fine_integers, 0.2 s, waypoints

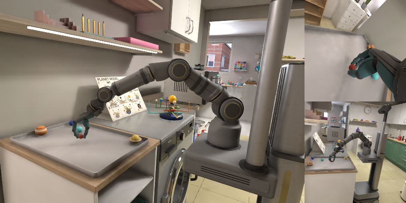R 602 295 40, 1 0 -100, 90 43 1, 13, tips 13 25 104, 18 52 105, 3 49 105. Base. Camera -18 820 348, 46 -87 -18, -88 -48 5
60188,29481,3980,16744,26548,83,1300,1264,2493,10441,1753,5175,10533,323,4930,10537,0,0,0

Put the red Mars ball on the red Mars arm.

59835,26716,9374,17450,26091,47,0,1347,3099,10307,1758,4724,10467,346,4850,10499,1,5,1
